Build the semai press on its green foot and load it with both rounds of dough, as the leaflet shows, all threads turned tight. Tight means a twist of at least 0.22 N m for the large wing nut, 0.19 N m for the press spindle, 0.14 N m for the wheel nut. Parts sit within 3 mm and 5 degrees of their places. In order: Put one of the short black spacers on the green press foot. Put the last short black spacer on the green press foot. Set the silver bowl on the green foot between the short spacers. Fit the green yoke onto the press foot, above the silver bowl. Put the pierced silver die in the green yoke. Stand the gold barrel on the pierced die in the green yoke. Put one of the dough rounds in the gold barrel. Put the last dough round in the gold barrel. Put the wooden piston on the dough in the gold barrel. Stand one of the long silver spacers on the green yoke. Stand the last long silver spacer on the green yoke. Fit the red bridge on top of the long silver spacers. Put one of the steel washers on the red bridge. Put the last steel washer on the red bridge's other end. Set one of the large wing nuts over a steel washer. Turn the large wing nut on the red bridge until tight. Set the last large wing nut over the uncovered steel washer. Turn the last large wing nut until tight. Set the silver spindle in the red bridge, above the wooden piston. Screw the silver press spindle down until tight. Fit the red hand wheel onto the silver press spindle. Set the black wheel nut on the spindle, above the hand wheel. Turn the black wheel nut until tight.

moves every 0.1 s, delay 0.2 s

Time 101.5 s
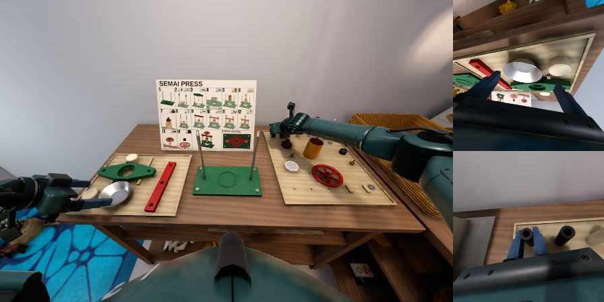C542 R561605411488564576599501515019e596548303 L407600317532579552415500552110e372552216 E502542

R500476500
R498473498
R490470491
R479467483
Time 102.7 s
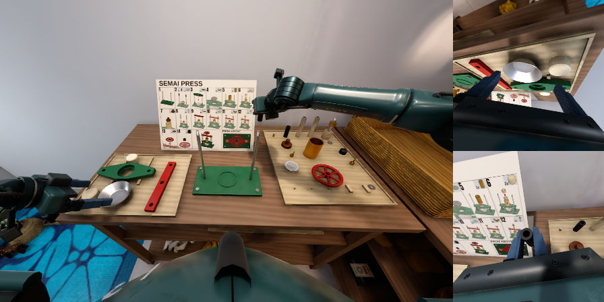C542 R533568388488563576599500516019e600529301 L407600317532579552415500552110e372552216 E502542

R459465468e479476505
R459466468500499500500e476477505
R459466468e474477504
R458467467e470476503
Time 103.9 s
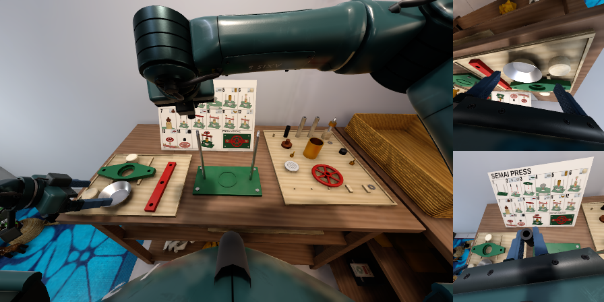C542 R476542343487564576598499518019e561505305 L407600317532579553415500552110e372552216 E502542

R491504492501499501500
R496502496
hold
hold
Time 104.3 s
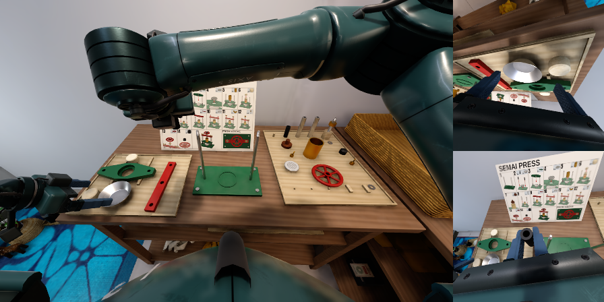C542 R469545338486563576598500518019e551506305 L407600317532579552415500552110e372552216 E502542

hold
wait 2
R506502503499500500500
R513504506
R518506508499500500500
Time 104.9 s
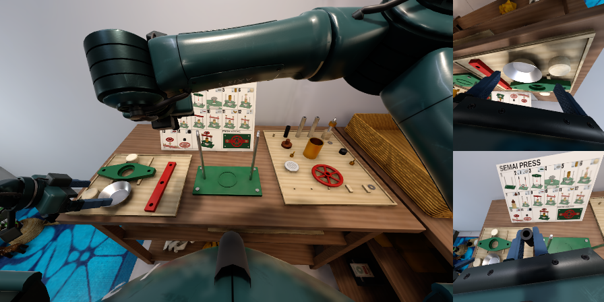C542 R469545338486563576598500519019e551506305 L407600317532579553415500552110e372552216 E502542

R519506509499500500500
R519506509
R517506507499500500500
R511505505
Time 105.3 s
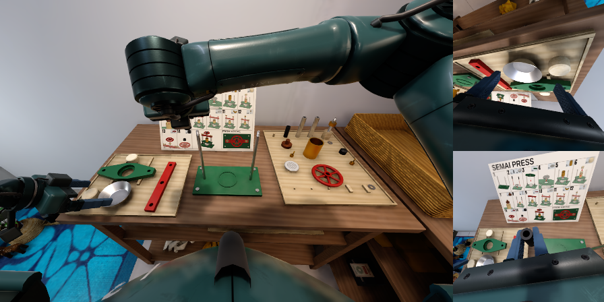C542 R477547341485564575598501519019e558507306 L407600317532579553415500552110e372552216 E502542

R505505504
R502506503
R501507502
R501508501
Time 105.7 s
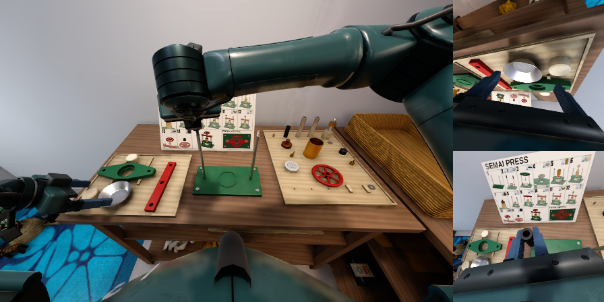C542 R481550343485565575598501519019e563509307 L407600317532579553415500552110e372552216 E502542

R500508500
hold
hold
R500500500
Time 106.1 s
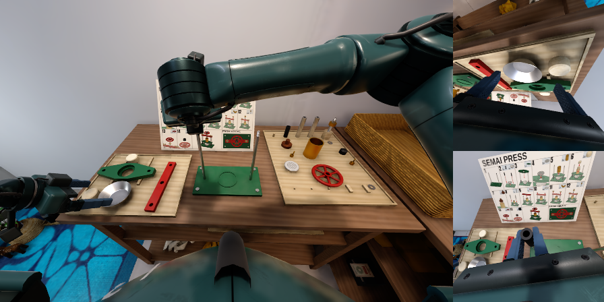C542 R481553344486565575598501518019e564511308 L407600317532579553415500552110e372552216 E502542

hold
R500502500
R500509500
R500520500
R500533500e497513505
R500542500e495517506
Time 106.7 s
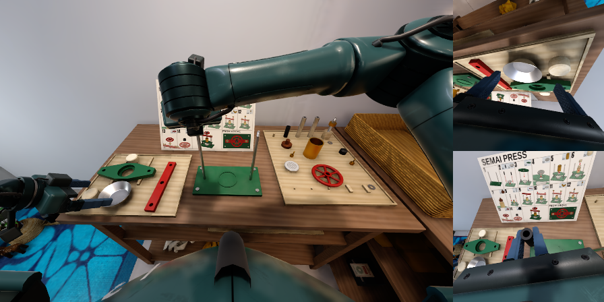C542 R481554344485565575598501519019e563512308 L407600317532579553415500552110e372552216 E502542

R501546500e494521506
R500548501
R500549501
R500547501
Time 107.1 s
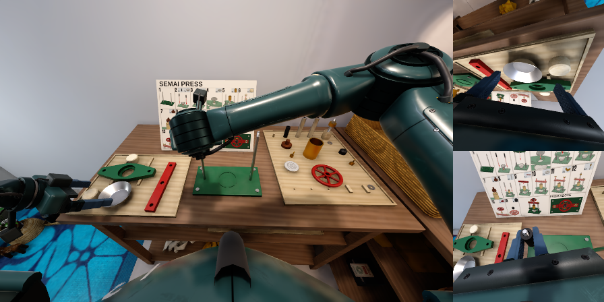C542 R481569344486565575598501518019e562519311 L407600317532579553415500552110e372552216 E502542

R500546501
R500544501e492524502
R500534501 Le500500500
R500523501
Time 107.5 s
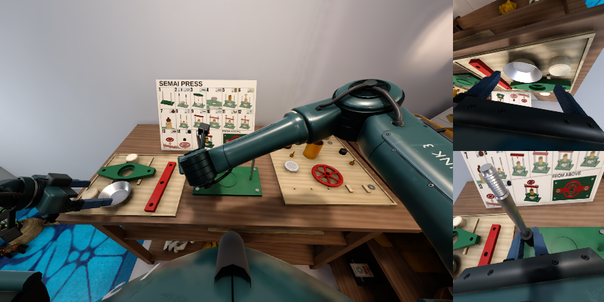C542 R481592344486565575598501518018e559531313 L407600317532579553415500552110e372552216 E502542

R500516501 L500500500
R500514501
R500507501
hold
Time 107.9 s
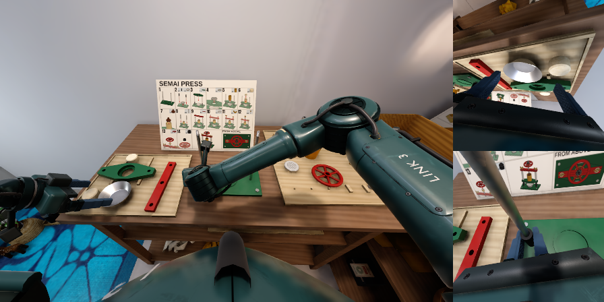C542 R481603344486565575598501518018e557538313 L407600317532579553415500552110e372551216 E502542

hold
R500503501499500500516
hold
hold
hold
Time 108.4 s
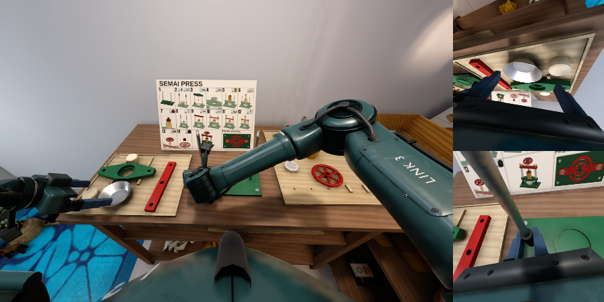C542 R481605344486565575598501518021e557538313 L407600317532579553415500552110e372551216 E502542

R500499499
hold
hold
hold
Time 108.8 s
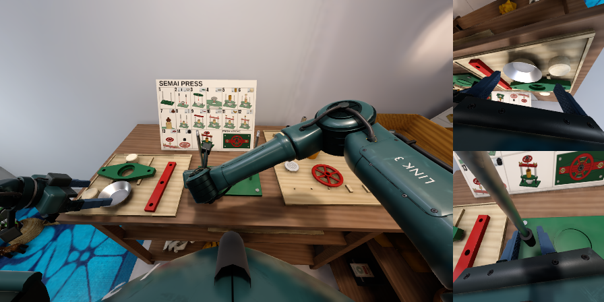C542 R481605344486565575598501518034e557539313 L407600317532579553415500552110e372551216 E502542

R502494493
R504486484
R507477474
R513474469500501500500
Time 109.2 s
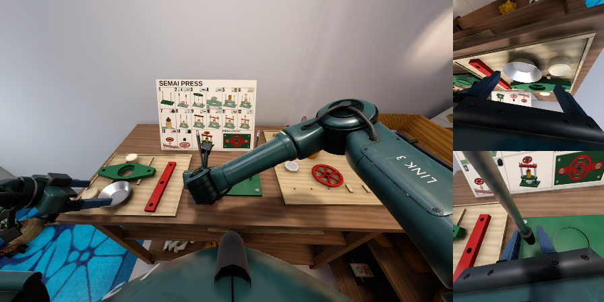C542 R482603342485565575598501518034e557538313 L407600317532579552415500552110e372551216 E502542

R532480476500504500500e519485498
R551489485500507500500e535487497
R561495492500508499500e547492495
R565498495500508499500e551494490
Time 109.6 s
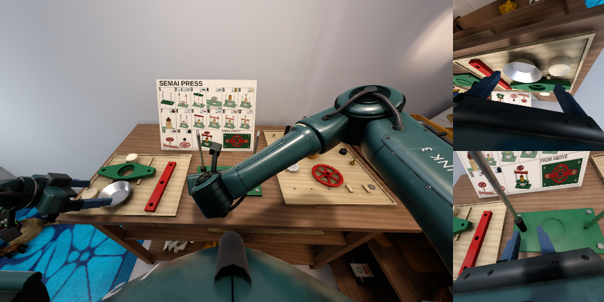C542 R492594331488565575599501515034e562532313 L407600317532579553415500552110e372551216 E502542

R565500496500509500500e554493486
R565500498500509500500e554496480
R564499505500509499500e555494475
R562499514500510499500e553494470
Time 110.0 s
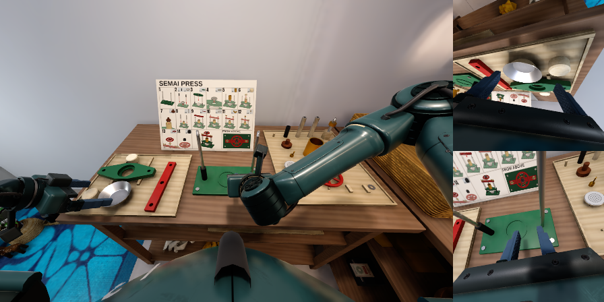C542 R515593329496565576600501505034e583529309 L407600317532579552415500552110e372551216 E502542

R556499527500510500500e546495468
R548500539500510500500e535497473
R538499549501510499500e518497485
R531500554500509499500e505498495
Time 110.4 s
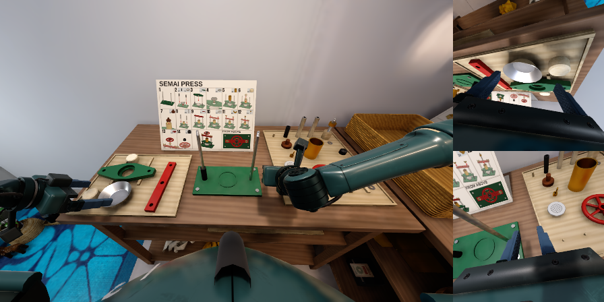C542 R544593337508565576599501489034e606527296 L407600317532579553415500552110e372551216 E502542

R526500557500508500500e497499502
R525499558501508500500e492500507
R524499557500508500500e487502511
R523499557500508500500e485505513
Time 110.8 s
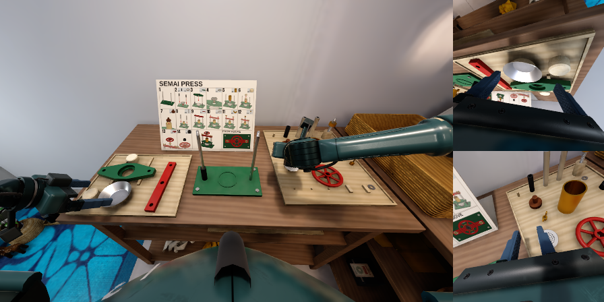C542 R558593361518564574597500476034e610526292 L407600317532579553415500552110e372551216 E502542

R521502554501507500500e482507515
R519506550501505500500e481508515
R516512544500503500500
R513514537
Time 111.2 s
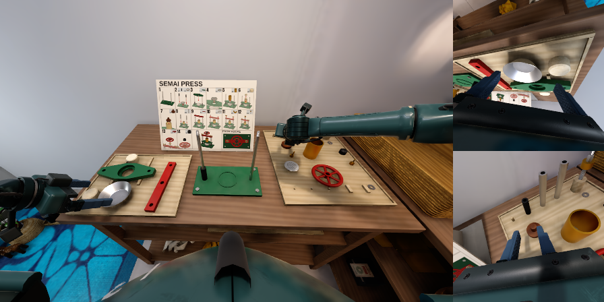C542 R568593384527564572594500465034e605527297 L407600317532579553415500552110e372551216 E502542

R509514528
R506511520
R502507510
R499502503
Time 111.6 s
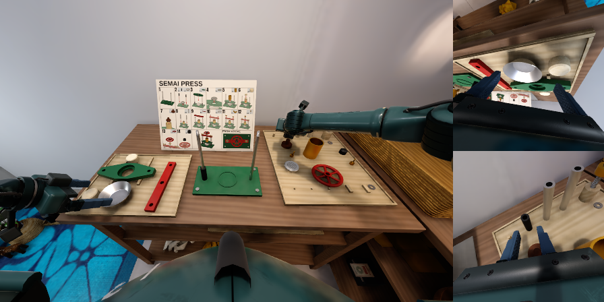C542 R574598398528564571593500463034e598533303 L407600317532579553415500552110e372551216 E502542

R499500500
hold
hold
R501505506
R503509512500500499500
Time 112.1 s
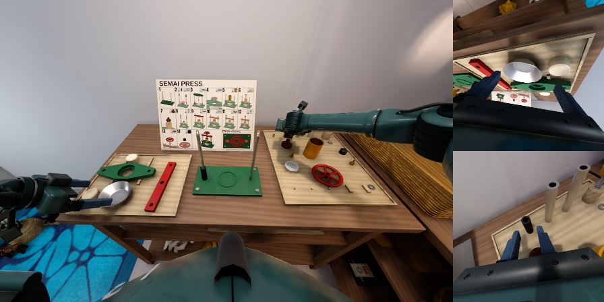C542 R574600401528564571593500463034e596535304 L407600317532579553415500552110e372551216 E502542

R504511516
R504509516
R505508514
R504506512
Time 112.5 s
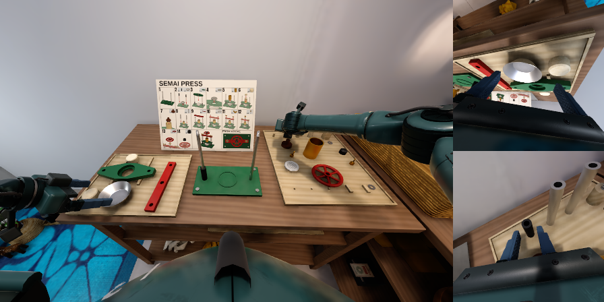C542 R576603405529564571593500463034e593538305 L407600317532579553415500552110e372551216 E502542

R502503507
hold
hold
R500500500500500500466
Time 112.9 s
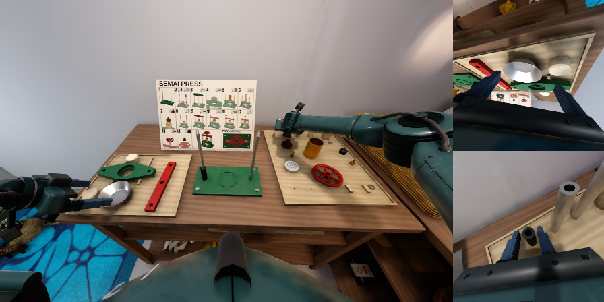C542 R577605410529564571593500463034e589541307 L407600317532579552415500552110e372551216 E502542

hold
hold
hold
hold
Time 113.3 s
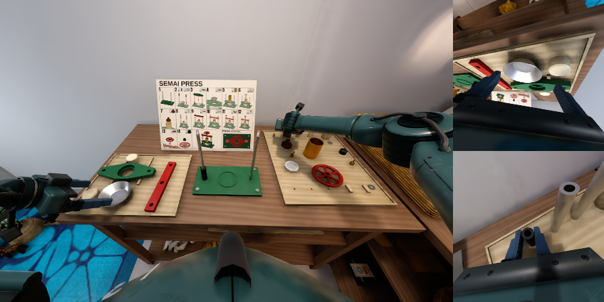C542 R578605410529564571593500463019e589541307 L407600317532579553415500552110e372551216 E502542

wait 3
R499492500
R499483500
R499476500e504484498
R498474498e505481497
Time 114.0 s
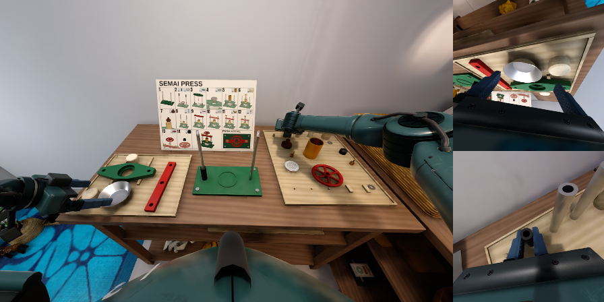C542 R578605410529564571593499463018e589541307 L407600317532579553415500552110e372551216 E502542

R494471490500498500500
R488469480500496500500
R481466469500494500500
R475466461500493500500
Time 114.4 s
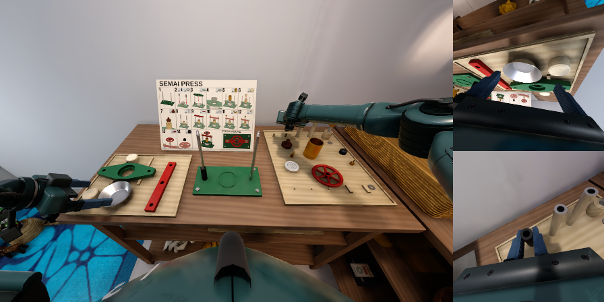C542 R576594408528564572593500464018e592533305 L407600317532579552415500552110e372551216 E502542

R473466457500492500500
R473466457499492500500e518475481
R472466457499492500500e514476482
R472466457499492500500e512478482
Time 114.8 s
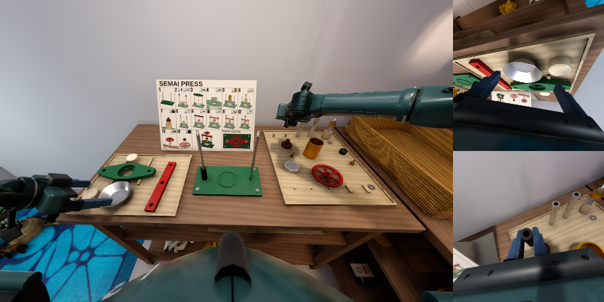C542 R566579393520563575597500474018e603523298 L407600317532579552415500552110e372551216 E502542

R472466457500492500500e510480483
R472466457500492500500e508480484
R471466456499492501500e506480484
R471466457499491500500e503481485
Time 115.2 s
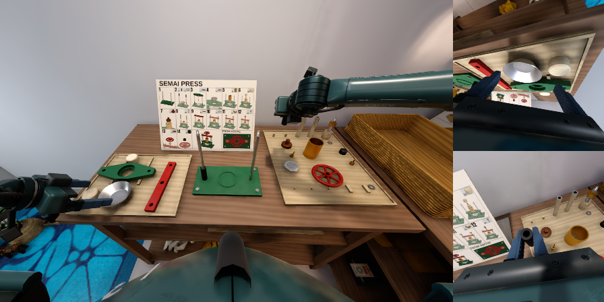C542 R554564374511563577599500486018e608513290 L407600317532579552415500552110e372551216 E502542

R472466457500491500500e501481486
R471467457500492500500e498480488
R467473458499492500500e492480493
R461483460499491500500e486481499
